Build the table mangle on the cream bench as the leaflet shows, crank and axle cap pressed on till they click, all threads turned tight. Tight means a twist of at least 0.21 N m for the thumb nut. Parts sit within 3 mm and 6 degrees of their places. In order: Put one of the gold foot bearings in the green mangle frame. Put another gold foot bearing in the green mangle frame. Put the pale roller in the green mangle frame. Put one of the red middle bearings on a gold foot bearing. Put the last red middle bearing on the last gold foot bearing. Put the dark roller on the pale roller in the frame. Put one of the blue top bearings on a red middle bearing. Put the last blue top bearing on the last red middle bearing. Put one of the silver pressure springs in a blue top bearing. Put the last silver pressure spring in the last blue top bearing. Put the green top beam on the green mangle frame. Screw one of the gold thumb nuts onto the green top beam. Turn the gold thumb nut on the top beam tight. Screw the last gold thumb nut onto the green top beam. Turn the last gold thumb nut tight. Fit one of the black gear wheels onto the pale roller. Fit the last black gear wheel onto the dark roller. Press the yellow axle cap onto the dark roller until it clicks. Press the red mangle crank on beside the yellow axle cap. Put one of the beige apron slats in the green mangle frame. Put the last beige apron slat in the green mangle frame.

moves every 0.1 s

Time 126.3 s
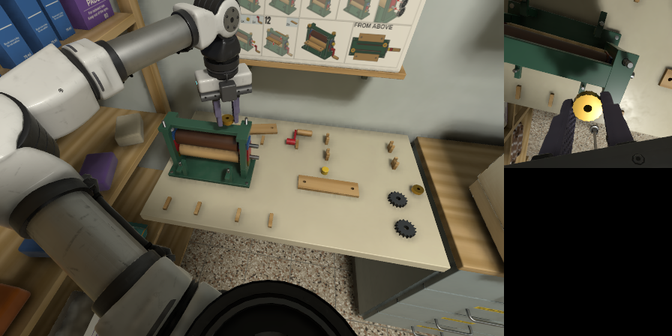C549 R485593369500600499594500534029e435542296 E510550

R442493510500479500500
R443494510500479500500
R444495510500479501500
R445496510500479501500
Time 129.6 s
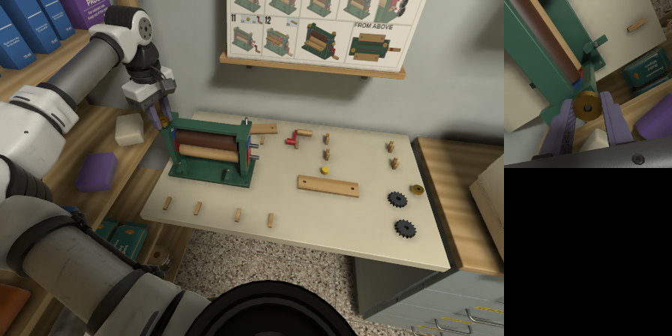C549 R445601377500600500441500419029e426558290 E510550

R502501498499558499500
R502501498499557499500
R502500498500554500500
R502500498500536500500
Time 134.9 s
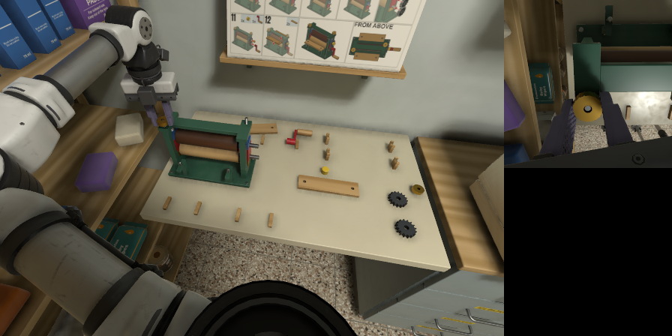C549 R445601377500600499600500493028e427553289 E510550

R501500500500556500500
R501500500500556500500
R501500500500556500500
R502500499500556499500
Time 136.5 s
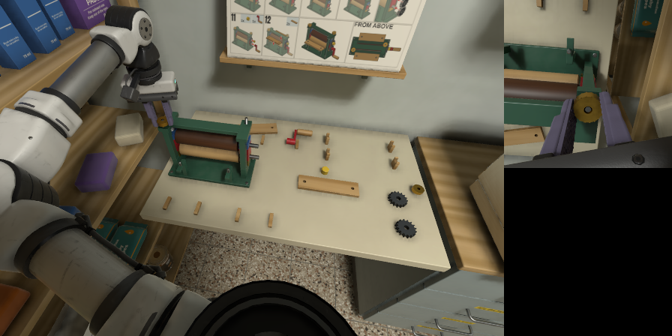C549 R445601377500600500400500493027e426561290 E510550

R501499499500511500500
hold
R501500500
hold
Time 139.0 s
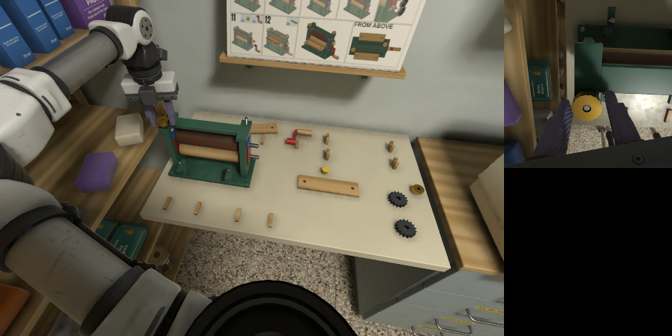C549 R445601377500600499598500518037e428548288 E510550

R500499500500444500500
R500500500500444500500
R500500500500444500500
R500500500500444500500
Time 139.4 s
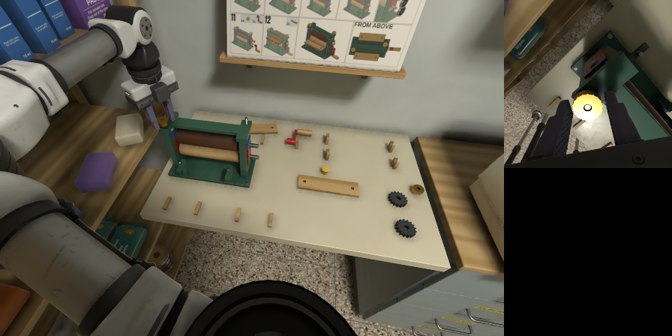C549 R445601377500600499558500582037e429544288 E510550

R500499500500444500500e502493499
R500500500500447500463
R500500500500463500500
R500500500500482500500
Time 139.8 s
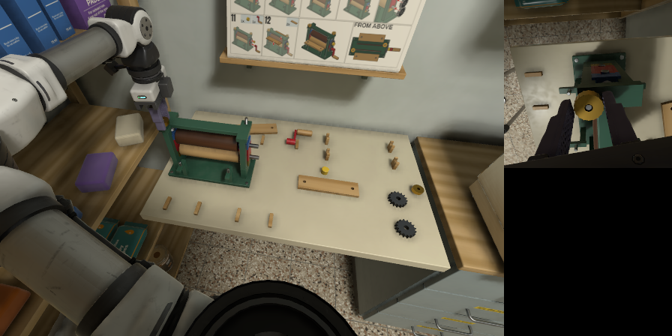C549 R445601377500600500500500600028e430541288 E510550

R500500500500497500500
R500500499500506500500
R500500499500525500500
R500500499500543500500
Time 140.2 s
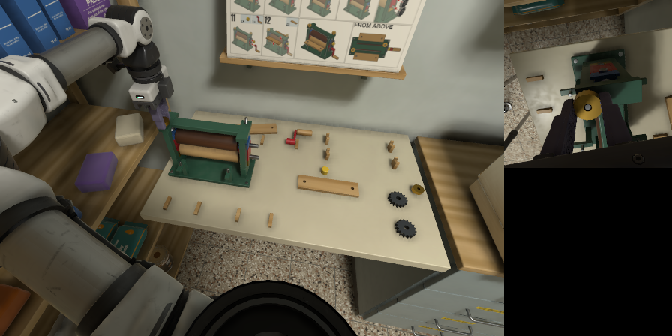C549 R445601377500600500519500598027e430541288 E510550

R500500499500554500500
R500500500500556500500
R500500500500556500500
R500500500500556500500
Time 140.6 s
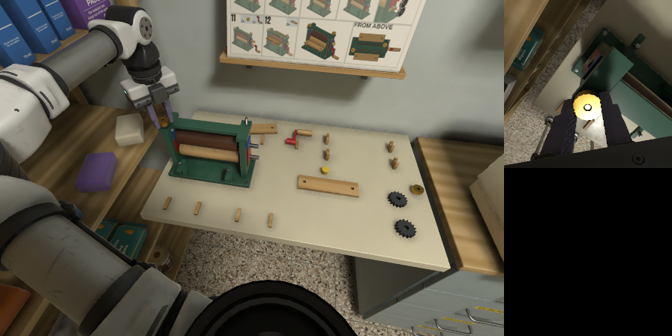C549 R445601377500600499582500557027e428546288 E510550

R500500500500556500500
R500500500500556500500
R501500500500556500500
R501500500500556500500
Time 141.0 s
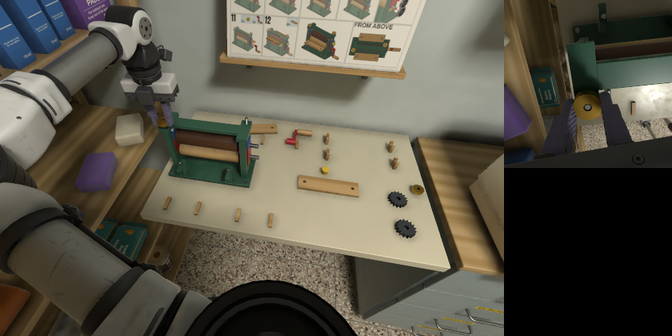C549 R445601377500600499599500483027e427549288 E510550

R501500500500556500500
R501500500500556500500
R502500500500556500500
R502500500500556499500
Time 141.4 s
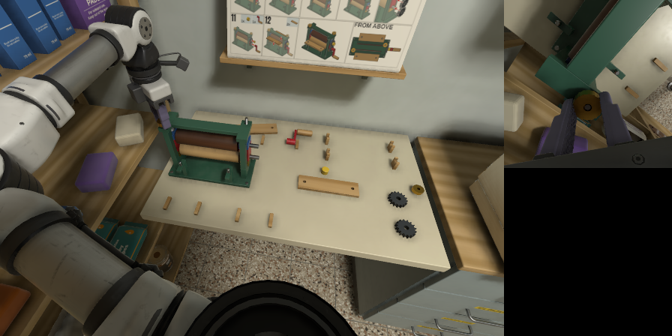C549 R445601377500600499559500419027e427553289 E510550

R502500500500556499500
R502500500500556499500
R502500499500556499500
R503500499500556499500
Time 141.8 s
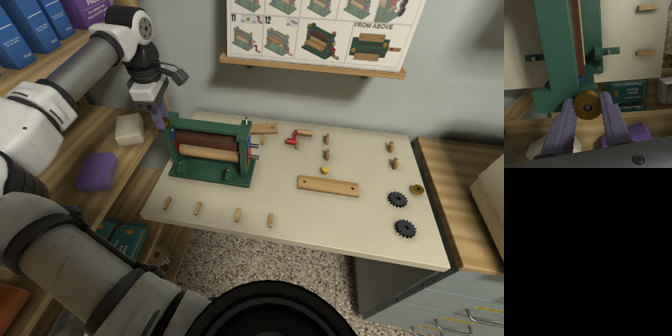C549 R445601377500600499486499401027e426555289 E510550

R503500499500556499500
R503500499500556499500
R503500499500556499500
R502500498500556499500
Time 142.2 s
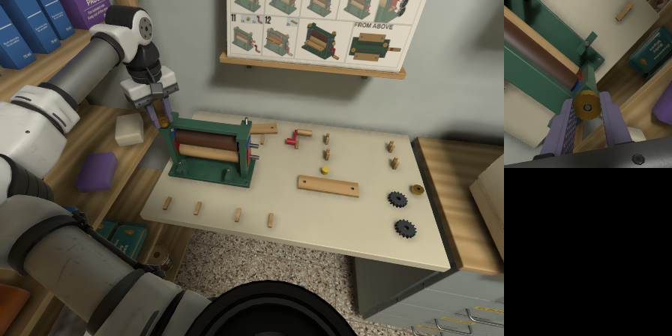C549 R445601377500600500421500439027e426558290 E510550

R502500498500556499500
R502500498500553499510
R502500498500537499500
R502500498499518499500
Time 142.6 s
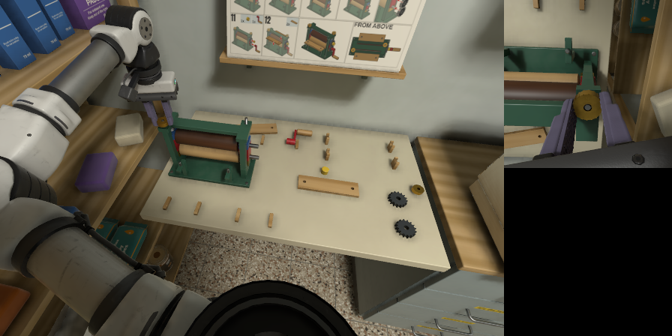C549 R445601377500600500400500495027e426559290 E510550

R502500498499506499500
hold
hold
hold
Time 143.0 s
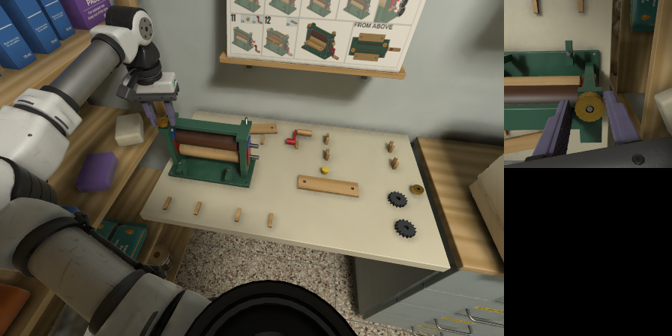C549 R445601377500600499400500498037e426559290 E510550

hold
hold
R500500500500478500500
R500500500500456501500
R500500500500444501500
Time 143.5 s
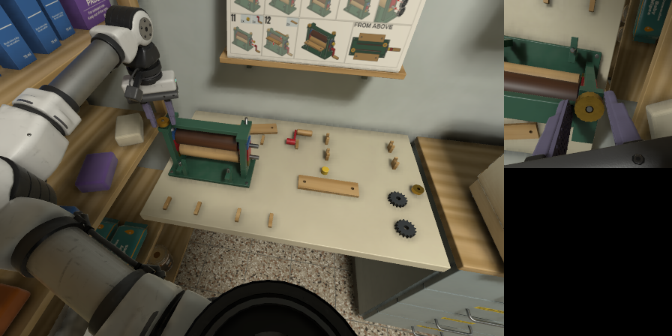C549 R445601377500600499405500470037e426559290 E510550

R500500500500444500500e500499500
R500500500500444500500
R500500500500444500500
R500500500500444500500
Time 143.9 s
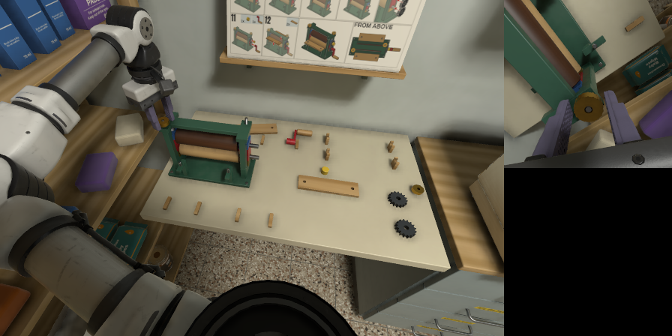C549 R446601377500600499453499412037e426558290 E510550

R500500500500444500500
R499500500500444500500
R500500500500444500500
R500500500500444500500
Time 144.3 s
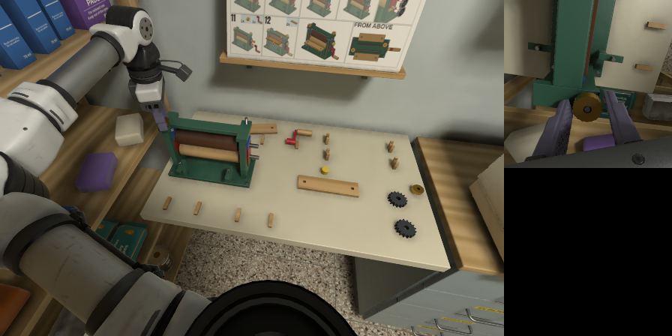C549 R445601377500600499528499404037e426555289 E510550

R500500500500444500500
R499500500500443500500
R500500500500443500500
R500499500500444500500
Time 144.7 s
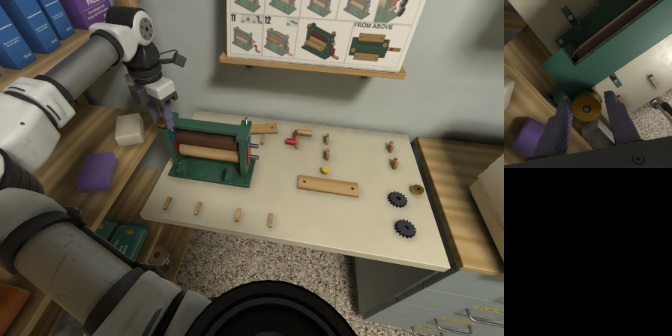C549 R445601377500600499588500452037e427552289 E510550

R500499500500444500500
R500500500500444500500
R500500500500444500500
R500500500500444500500
